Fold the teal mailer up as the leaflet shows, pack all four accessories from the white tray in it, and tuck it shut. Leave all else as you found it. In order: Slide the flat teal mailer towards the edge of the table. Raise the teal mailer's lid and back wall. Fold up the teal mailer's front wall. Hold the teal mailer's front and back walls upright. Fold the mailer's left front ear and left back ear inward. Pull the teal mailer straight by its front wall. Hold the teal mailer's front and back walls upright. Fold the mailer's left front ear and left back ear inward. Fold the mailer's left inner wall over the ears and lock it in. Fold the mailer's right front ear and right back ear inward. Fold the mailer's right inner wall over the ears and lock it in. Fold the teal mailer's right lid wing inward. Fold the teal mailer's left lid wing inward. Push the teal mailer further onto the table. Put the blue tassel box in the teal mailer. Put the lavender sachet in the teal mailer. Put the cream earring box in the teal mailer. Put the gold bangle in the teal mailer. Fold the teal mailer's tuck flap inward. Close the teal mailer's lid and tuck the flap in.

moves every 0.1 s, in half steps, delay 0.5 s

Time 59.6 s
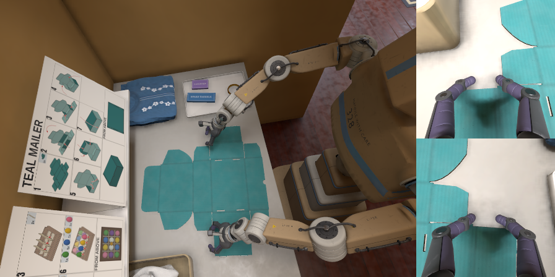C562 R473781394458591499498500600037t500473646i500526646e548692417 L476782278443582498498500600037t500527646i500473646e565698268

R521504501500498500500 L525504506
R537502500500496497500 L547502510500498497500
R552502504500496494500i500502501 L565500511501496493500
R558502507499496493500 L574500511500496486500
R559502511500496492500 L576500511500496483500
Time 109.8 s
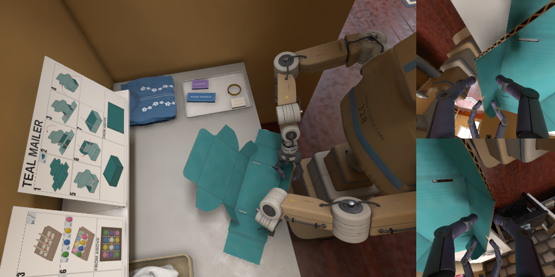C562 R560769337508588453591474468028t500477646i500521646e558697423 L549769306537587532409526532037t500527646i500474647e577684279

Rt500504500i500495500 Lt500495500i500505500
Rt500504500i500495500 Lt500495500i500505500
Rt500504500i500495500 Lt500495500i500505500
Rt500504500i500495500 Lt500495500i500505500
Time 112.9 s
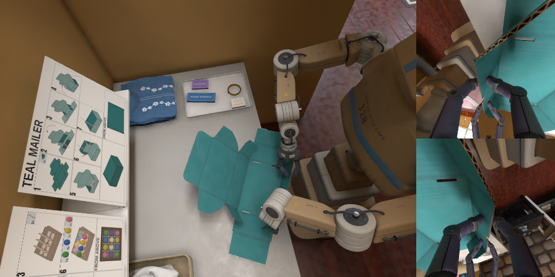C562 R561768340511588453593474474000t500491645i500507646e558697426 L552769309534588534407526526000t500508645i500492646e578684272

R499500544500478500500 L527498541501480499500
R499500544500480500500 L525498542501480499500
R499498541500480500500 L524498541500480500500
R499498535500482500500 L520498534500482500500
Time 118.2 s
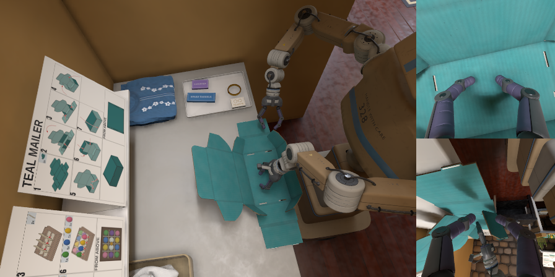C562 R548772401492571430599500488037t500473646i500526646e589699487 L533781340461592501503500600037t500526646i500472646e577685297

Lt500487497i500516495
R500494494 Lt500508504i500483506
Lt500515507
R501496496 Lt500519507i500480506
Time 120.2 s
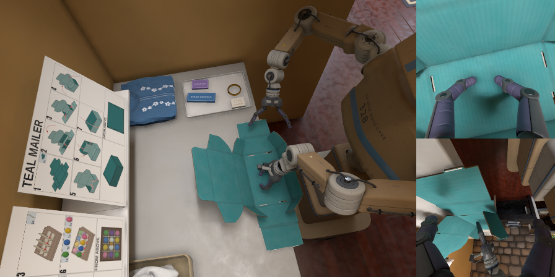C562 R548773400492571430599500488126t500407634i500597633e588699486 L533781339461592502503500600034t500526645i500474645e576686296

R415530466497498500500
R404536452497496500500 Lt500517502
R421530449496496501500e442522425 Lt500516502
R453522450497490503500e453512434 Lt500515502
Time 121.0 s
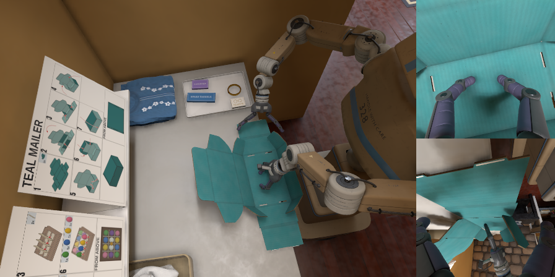C562 R534778394493569428600499490126t500400627i500602629e578704476 L533781340461592502503499600041t500530647i500473647e576686296

R516498445501464501500 Lt500510502
R524496462501480501500 Lt500509502
R534494477500496500500t500498499 Lt500508501i500484503
R528492483496514499500
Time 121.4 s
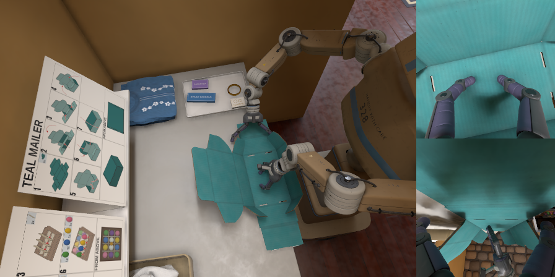C562 R529781384502568427600500503126t500400627i500602629e569706462 L533781340461592501503500600040t500530647i500473647e576686296

R513486479492526497500 Lt500507501
R503480483493522499500i500499500 Lt500507502
R501478490 Lt500507502i500486503
R501478496499502501500 Lt500506502
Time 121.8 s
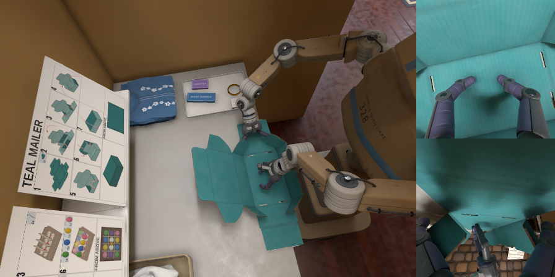C562 R532782374521568430596500528126t500400627i500603628e562704447 L533781340461592501503500600040t500530646i500472647e576686297

R501478496
R501484496t500501500i500503498 Lt500505502i500487503
hold
Ri500503497 Li500488503
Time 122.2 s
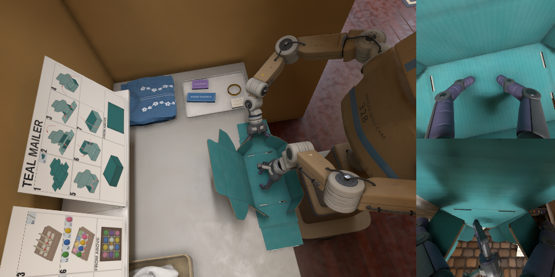C562 R535780371513565425599499517126t500398626i500603628e566707455 L533781340461592501503501600040t500529646i500472647e577686297

Ri500501499 Lt500505502
R501496499t500501501i500499500 Lt500504502
R501488499t500506505i500494505 Li500489504
R500480497t500511508i500486510
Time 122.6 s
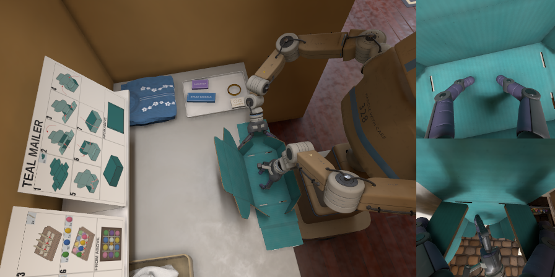C562 R535776370511564424599500515126t500398626i500600630e567706457 L533781340461592501503500600040t500528646i500471646e577686297

R500478497t500513509i500483512 Li500490504
R501480496t500509506i500486509 Lt500503501i500490503
R501486496t500509506i500487507 Li500491503
Rt500516509i500480507
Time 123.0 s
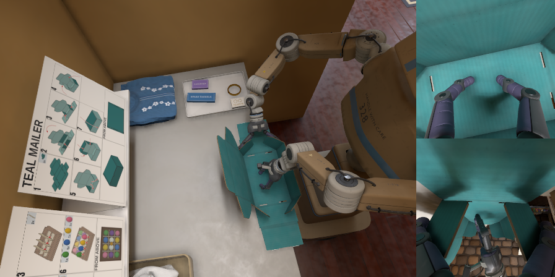C562 R535776370511564424599500514126t500399626i500601629e567706457 L533781340461592501503500600040t500528646i500471647e577686297

Rt500515509 Li500491503
Rt500513507i500484505 Lt500502501i500492503
Ri500484506
hold
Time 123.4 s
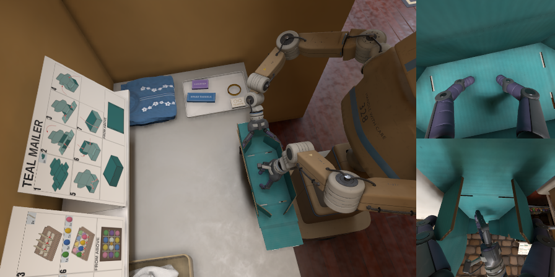C562 R535773370511564424599500515126t500410634i500589638e566704458 L533781340461592501503500600040t500528646i500471647e577686297

Lt500501501i500493503
hold
Lt500505501i500489503
R503502497 L510512493t500515500i500479501
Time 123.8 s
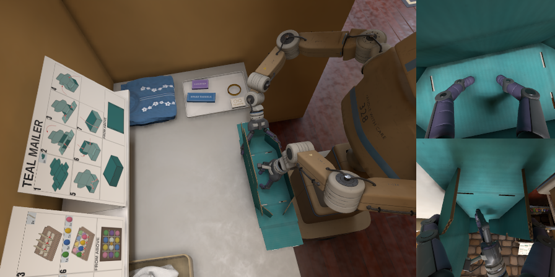C562 R535772370511564424599501514126t500414638i500584640e567704458 L533781340461592501503500600040t500528646i500471647e577686297

R503506497 L517492492t500517500i500477501
R503508497 L527460484507492493500t500516499i500475500
R504510499 L533426479516482487500t500503500i500486499
Ri500482507 L535420470524470479500t500496500i500505499
L533432465530460473500i500511499
L530442462531454469500t500496500i500511499
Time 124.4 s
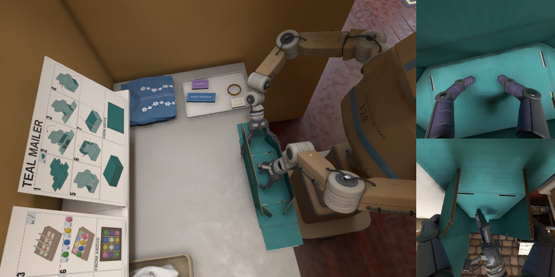C562 R535772370510564424599501514126t500415639i500584639e567704459 L534780340462592501503501600051t500536646i500468647e577686297

L530444459533452467500
L524456442540442463500i500503500
L516472425548430458500
L509484409555424451500
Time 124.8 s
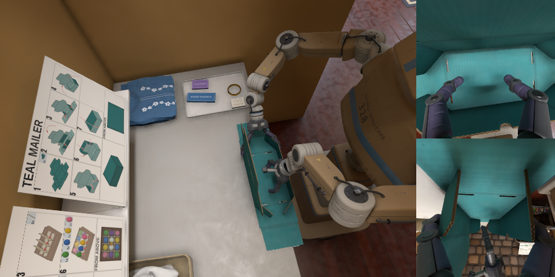C562 R535772370511564424599501514126t500416639i500584639e567704458 L540767335471595507487489599073t500542646i500452647e576678287

L507490402558422448500
L507498414550434456500
Rt500510505i500481508 L506504429538448467500
L506508438533454473500
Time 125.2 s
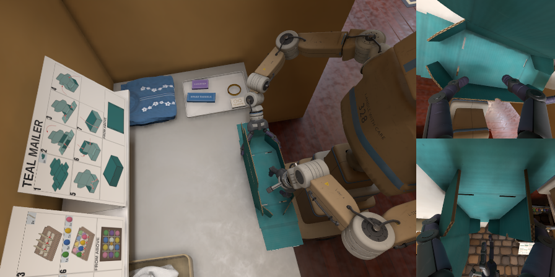C562 R535772370511564424599501514126t500416639i500584639e567704458 L545758327485597521454474585062t500539646i500460646e580675267

L506510441531456472500
L507530436533456470500
Rt500509504 L504552436534456472500
L501566465524468482500
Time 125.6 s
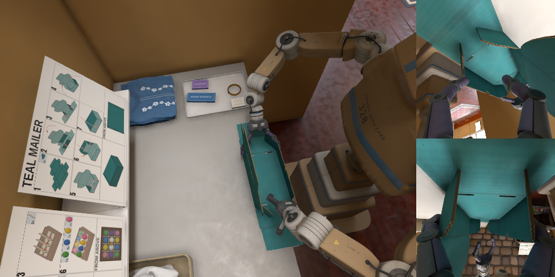C562 R535772370511564424599500514126t500416639i500584639e567704458 L546756309497585553411474537061t500539646i500461647e593685242

L501570501
L501548518501498499500
R504508501 L500518511
hold
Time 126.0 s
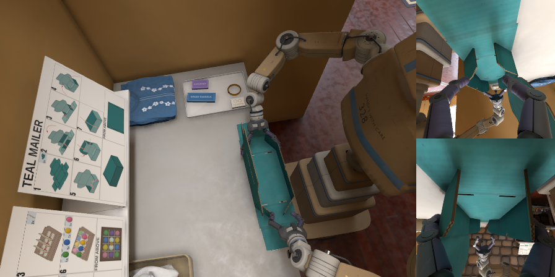C562 R535772370511564424599500514126t500415639i500584639e567704458 L547761295492569572400493495061t500539646i500461647e604694232

L503498500
hold
hold
hold
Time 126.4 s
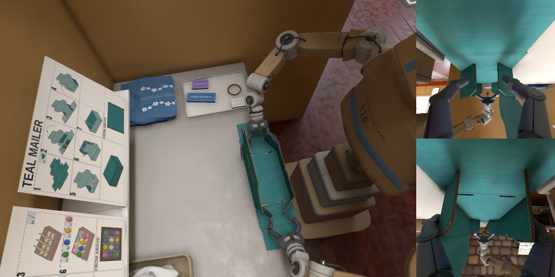C562 R535773370511564424599500515126t500415639i500584639e567704458 L547773294489564576401500485061t500539646i500461647e607703233

L499498501
L497498503
hold
Ri500480508
L503496500
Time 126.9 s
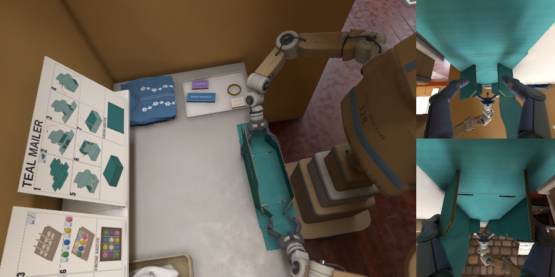C562 R535773370511564424599500515126t500415639i500584639e567704458 L547773294489564576401500485061t500539646i500461647e607703233

L503496506
L499498524
L497500542
L496500547
L496498544500498500500
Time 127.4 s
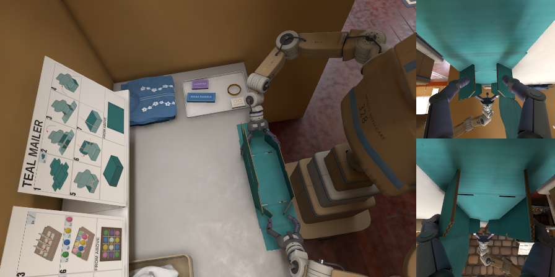C562 R535773370511564424599500515126t500415639i500584640e567704458 L546773294489564576401500485061t500539646i500461647e606703234

L494496540i500501500
L493498538t500496500i500507500
L493498538t500494499i500512499
L496496535
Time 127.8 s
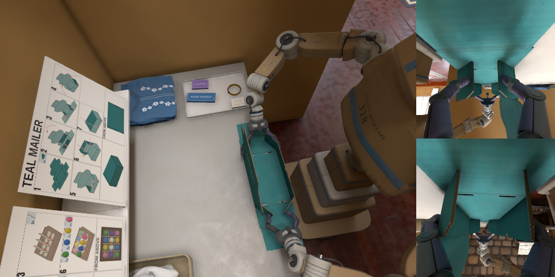C562 R535773370511564424599500515126t500415639i500583640e567704458 L546773300489564576401500485062t500539646i500461647e605704235

L497496537t500494499i500514499
Rt500514507 L497496534t500493499i500515499
Lt500493499i500515499
Lt500496500i500511500
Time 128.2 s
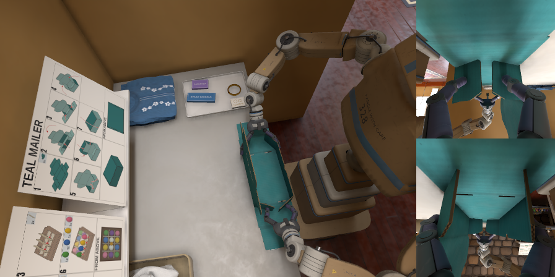C562 R535773371511564424599500514126t500414638i500583640e567704458 L545774305489565575401500485066t500538646i500456646e603705237

Lt500498500i500507500
Lt500500501i500505501
Rt500510505i500487505 Lt500501500i500503501
Rt500502501i500497501 Li500502501
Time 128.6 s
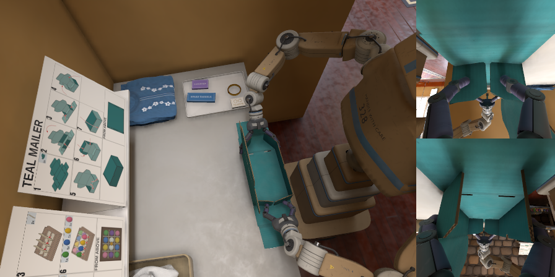C562 R534773371511564424599500514126t500413637i500583640e567704459 L544773309488565575401500485056t500535645i500462645e602706238

Rt500499499i500501499 Lt500502500i500501501
Li500500501
hold
Rt500498499i500503499
Rt500502501i500497502 Li500499500
Rt500503502
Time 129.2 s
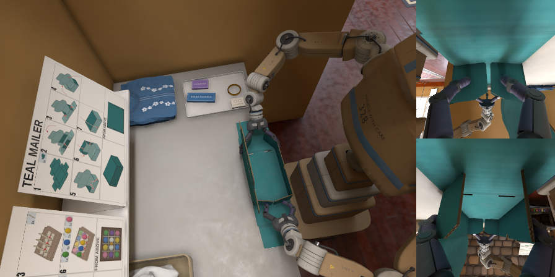C562 R534773371511564424599500514126t500412636i500584639e567704459 L544774310488565575401500484055t500536645i500464645e602706239

Ri500495503
hold
Ri500497502 L500496503t500502501
L496496507500502500500
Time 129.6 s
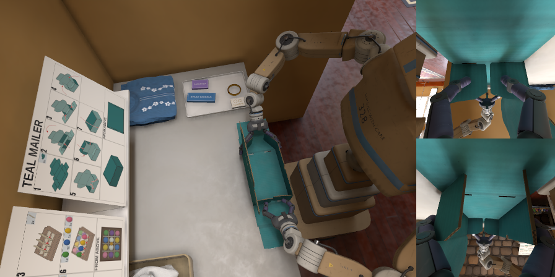C562 R535773370511564424599500514126t500409634i500587637e567705458 L544774311488565576401500484056t500537645i500464646e601707239

L492496508500504500500i500499500
L492496511
L494496511
L497496508
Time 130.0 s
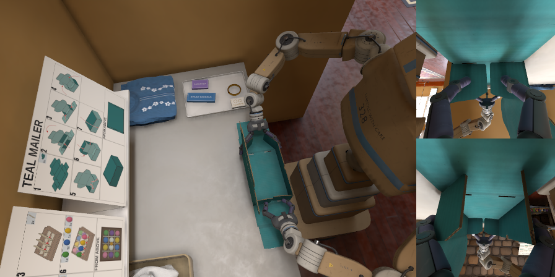C562 R535773370511564424599500514126t500410635i500586638e567705458 L544774311488564576401500484056t500537645i500464646e601707239

Rt500503502
Ri500498501 L501496501
L501496499
Rt500502502i500499501 L501496496
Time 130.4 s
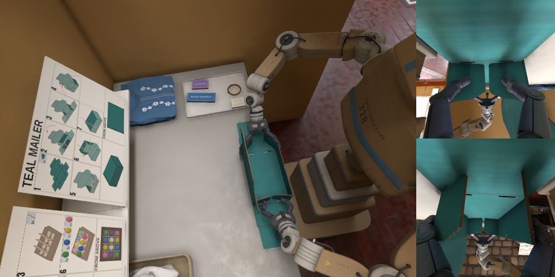C562 R535773370511564424599500514126t500409635i500586638e567705458 L542773312490565576401500486058t500537646i500463646e599707241

L501498496
L503498497
Rt500501501i500501500
Ri500501499
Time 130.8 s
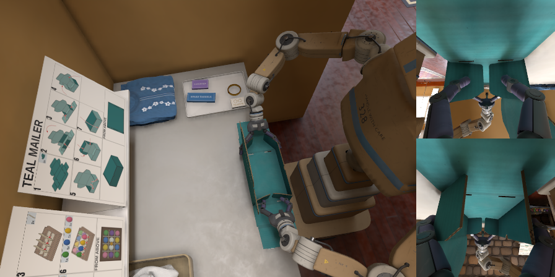C562 R535773370511564424599500514126t500410635i500586638e567705458 L542773313490565576401500486058t500537646i500463646e599707241

Rt500500499i500502499
Rt500503502i500496502
Ri500495503
Rt500504503i500494503
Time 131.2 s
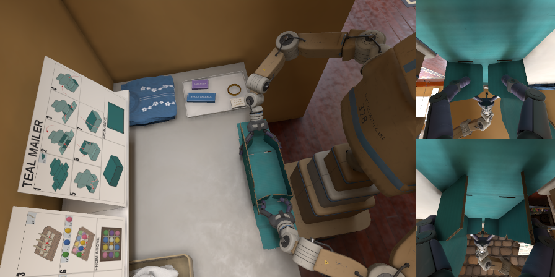C562 R535774370511564424599500514126t500409635i500587638e567705458 L542773312490564576401500486059t500538646i500463646e599706241

Rt500505503
hold
R504500499
Rt500505503i500496502
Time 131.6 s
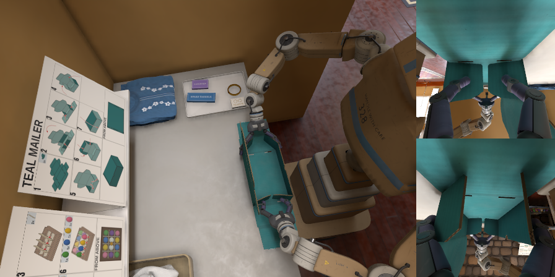C562 R535774370511564424599500515126t500409635i500588637e567705458 L542773312490564576401500486059t500538646i500463646e599706241

Ri500494503
Rt500506504
Ri500492504
Rt500507504i500491504
Rt500508504i500490505 L503498500
Rt500509505i500488506 L503498494501502501500
Rt500510505i500487506 L501496490
Ri500485506 L501496493t500501500i500498501
R503500500t500511506i500484507
Rt500511506i500482507
Rt500512506i500481507
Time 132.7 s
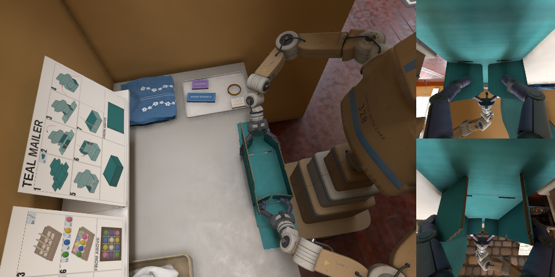C562 R535774370511564424599500514126t500411636i500585639e567705458 L542773312490564576401500486058t500538646i500463646e599706241

Rt500513507i500480508
R503498500t500514507i500478508
hold
Rt500516508i500476509
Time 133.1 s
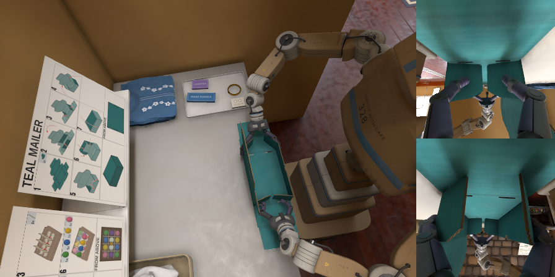C562 R535774370511564424599500515126t500412637i500584639e567705458 L542773311490564576401500487061t500539646i500461647e599706241

Rt500517508i500474509
R503498500i500472509
Rt500518508i500471510
R501502499t500519508i500469509
R501504499t500520509i500468510 L504498501
Rt500520509i500466510
Rt500521509i500464510
hold
Rt500523509i500462510
L507486482t500495500i500511500
L518466442
L535454419499500504500t500495500i500505500
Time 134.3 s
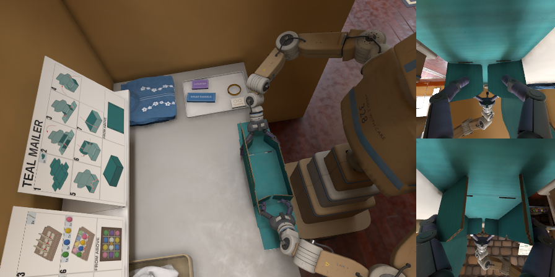C562 R535774370511564424599500515126t500413637i500584639e567705458 L542773311490564576401500487061t500539646i500461647e599706241

L555458431494502514500t500495500i500504500
L562474458489506528500t500498500
L557490480484508544500t500495499i500510498
L552500493480510554500t500497500i500501500
L551504497477510559500i500499500
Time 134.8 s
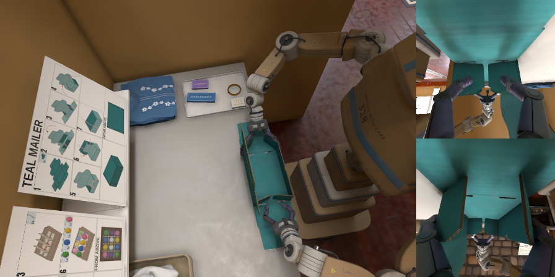C562 R535774370511564424599500515126t500414637i500584639e567705458 L544769303489564576401499487049t500535646i500469647e602704237

L547506499476508558500
L545508500475506557500
L541510501475506557500
L542512500472506559500
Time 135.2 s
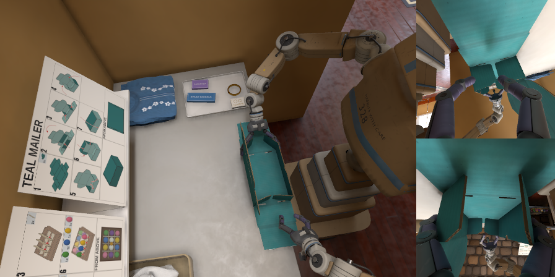C562 R535774370511564424599500515126t500414637i500584639e567705458 L556765295476567570404473492039t500530646i500475646e619700225

L542522497473504561500
L540542492477500559500
L537566486480494559500
Rt500521509i500460511 L531586483483492554500e504602538
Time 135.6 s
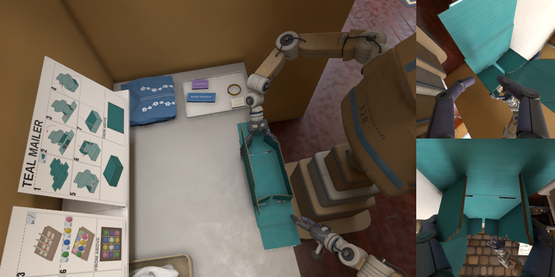C562 R535774370511564424599500515126t500414637i500584639e567705458 L564767294452564560423437506040t500529646i500472647e636699219

L523590486486492545500
L511578492487492535500
L503566497489492525500
L493556499492492517500
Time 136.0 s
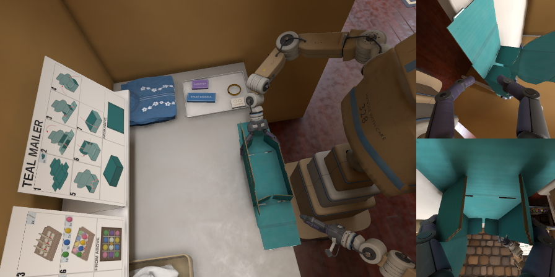C562 R535774370511564424599500515126t500414637i500584639e567705458 L572774292429549550456413522040t500529646i500472647e646704219

L482548499496494510500
L467540499
L456526496499498501500
L448510493
